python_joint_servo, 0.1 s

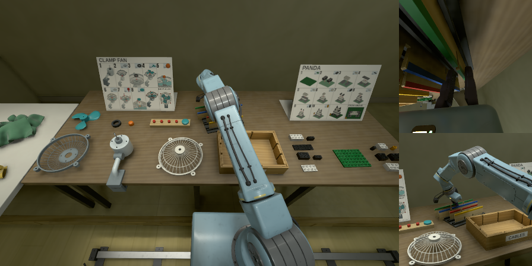R joints -20 66 -18 51 -28 68 74, 771 91 61, 20 -37 -91, 95 29 9, 18. Torso joints 511. Camera 17 186 675, 65 1 -76, 2 -100 0
arm.servo_j([-0.356, 1.145, -0.309, 0.894, -0.494, 1.190, 1.295])
arm.gripper.move(0.018)
torso.move(0.511)

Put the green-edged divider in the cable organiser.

arm.servo_j([-0.363, 1.127, -0.309, 0.953, -0.485, 1.142, 1.321])
